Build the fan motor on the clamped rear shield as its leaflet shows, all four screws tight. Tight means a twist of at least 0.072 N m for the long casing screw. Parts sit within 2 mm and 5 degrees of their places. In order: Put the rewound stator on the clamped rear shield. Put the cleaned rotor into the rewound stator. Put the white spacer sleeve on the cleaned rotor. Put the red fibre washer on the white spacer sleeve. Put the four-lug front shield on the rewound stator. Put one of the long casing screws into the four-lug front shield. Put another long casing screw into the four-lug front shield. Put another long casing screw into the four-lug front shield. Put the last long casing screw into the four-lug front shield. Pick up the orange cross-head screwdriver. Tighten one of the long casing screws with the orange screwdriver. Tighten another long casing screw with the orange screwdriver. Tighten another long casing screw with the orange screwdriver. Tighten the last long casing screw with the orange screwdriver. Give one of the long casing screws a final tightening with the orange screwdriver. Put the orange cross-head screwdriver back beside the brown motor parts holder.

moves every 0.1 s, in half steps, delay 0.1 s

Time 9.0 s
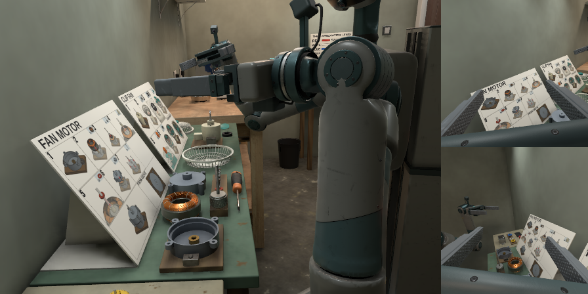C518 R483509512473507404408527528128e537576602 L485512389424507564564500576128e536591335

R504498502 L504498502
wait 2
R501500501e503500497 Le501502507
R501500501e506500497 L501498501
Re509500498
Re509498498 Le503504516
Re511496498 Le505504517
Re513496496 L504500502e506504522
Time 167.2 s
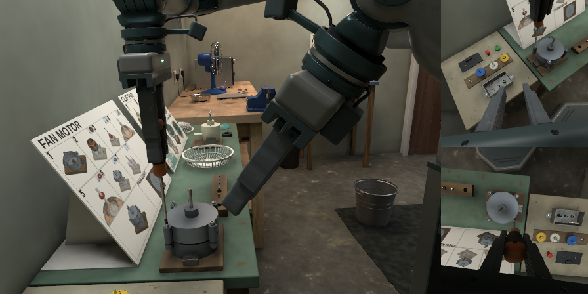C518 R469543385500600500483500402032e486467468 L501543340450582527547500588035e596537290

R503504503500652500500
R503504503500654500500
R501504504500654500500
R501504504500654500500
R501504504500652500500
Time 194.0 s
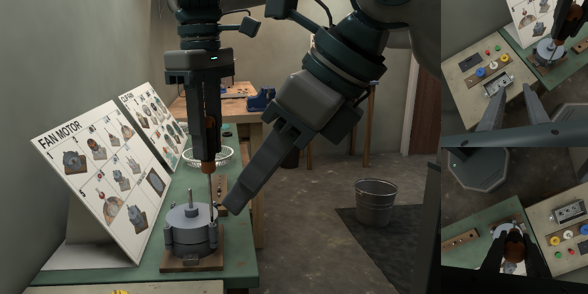C518 R491543384500600501438500422032e486470469 L501543340450582527547500588035e596537290

R501504504500650500500
R503504503500650500500
R503504503500650500500
R503504503500648500500
R501504504500648500500
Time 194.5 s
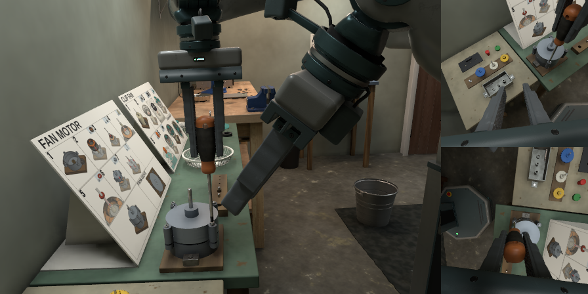C518 R490543384500600500401500514032e487475469 L501543340450582527547500588035e596537290

R501504504500648500500
R501504504500650500500
R503504503500650500500
R503504503500650500500
R503504503500650500500
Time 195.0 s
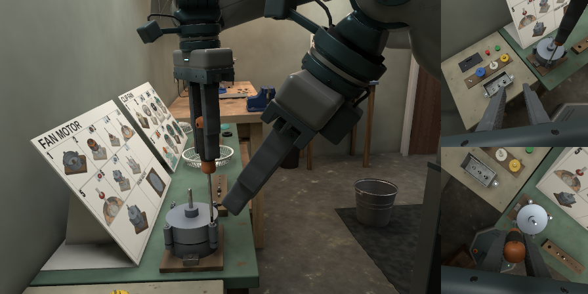C518 R490543384500600500462500592032e488480469 L501543340450582527547500588035e596537290

R503504503500648500500
R503504503500648500500
R503504503499648499500
R503504503497642500500
R501504504497604500500e507522502
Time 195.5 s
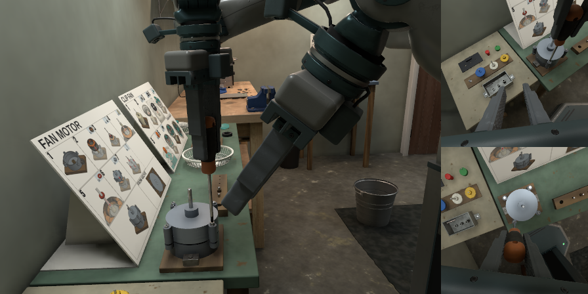C518 R490543384500600501559500580032e490487468 L501543340450582527547500588035e596537290

R503504503500560500500
hold
hold
hold
hold
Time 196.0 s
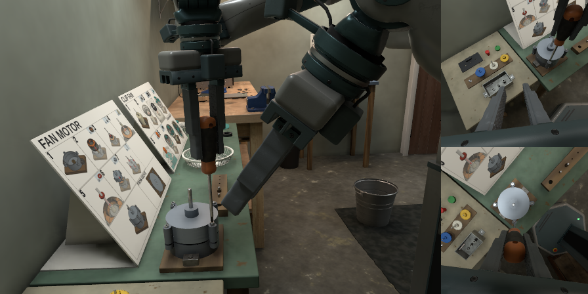C518 R491543384500600501584500555032e491489468 L501543340450582527547500588035e596537290

R501496504499494499500
R501488504499482499500
R503488503499442499500e480434508
R503488503500402500500e474410507
R501492504499370501500e477414507
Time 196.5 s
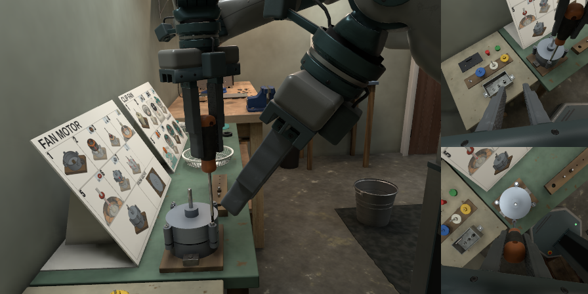C518 R491543384500600500573500568032e490487468 L501543340450582527547500588035e596538290

R501496504499356499500
R501498501499352499500
R501498501500350500500
R501498501499350501500
R501496501499350501500
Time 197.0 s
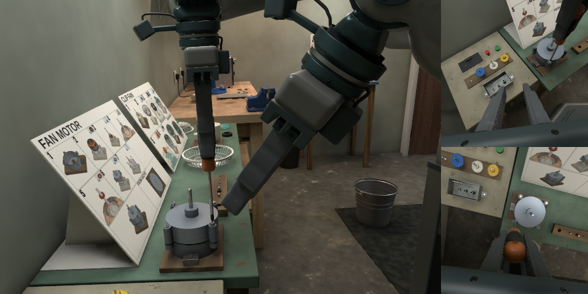C518 R490542384500600500481500598032e487474469 L501543340450582527547500588035e596537290

R503498503500350500500
R503498503500350500500
R503498503500350500500
R501498501499350499500
R501498501500350500500
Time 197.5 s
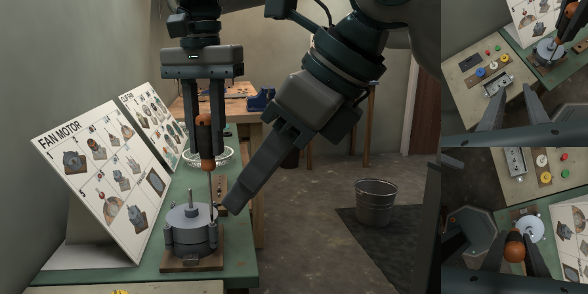C518 R490542384500600500405500532032e486470469 L501543340450582527547500588035e596537290

R503498503500350500500
R503498503500350500500
R503498503500350500500
R503498503500350500500
R503498503500350500500
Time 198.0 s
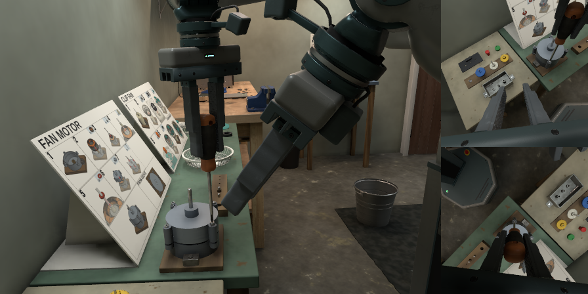C518 R491542384500600500425500433032e486467469 L501543340450582527547500588035e596537290

R503498503500350500500
R503498503500350500500
R503498503500350500500
R503498503500350500500
R501498501500354500500
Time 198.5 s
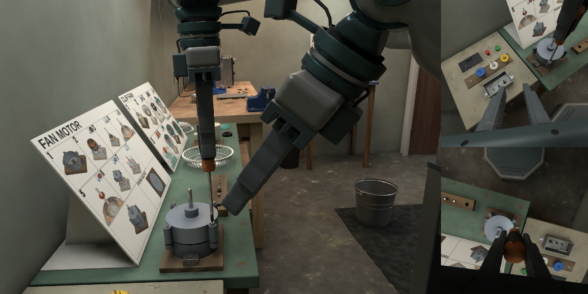C518 R491542384500600500521500402032e486464469 L501543340450582527547500588035e596537290

R501504501500396500500
R501508504500450500500
R501508504500526500500e500500497
R503506503500586500500e500504500
R503506503500626500500
